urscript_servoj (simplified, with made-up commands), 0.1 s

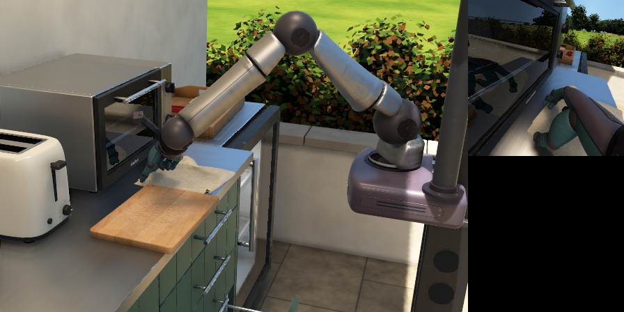R joints -29 52 -2 79 -62 57 161, 674 134 939, 52 -2 -85, 11 -99 9, 56, tips 15 11 124, 24 83 126, 6 83 125, -10 40 66, -21 39 60. Torso joints 700. Camera 30 1467 1535, 27 -90 -35, -95 -30 3
servoj([-0.5043, 0.9085, -0.0431, 1.3860, -1.0883, 0.9961, 2.8089])
rq_move(106)
set_thumb([0.015, 0.011, 0.124])
set_index([0.024, 0.083, 0.126])
set_middle([0.006, 0.083, 0.125])
set_ring([-0.010, 0.040, 0.066])
set_little([-0.021, 0.039, 0.060])
set_torso([0.700])

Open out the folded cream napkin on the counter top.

servoj([-0.5010, 0.9180, -0.0444, 1.3752, -1.0909, 0.9918, 2.8085])
rq_move(105)
set_index([0.024, 0.082, 0.126])
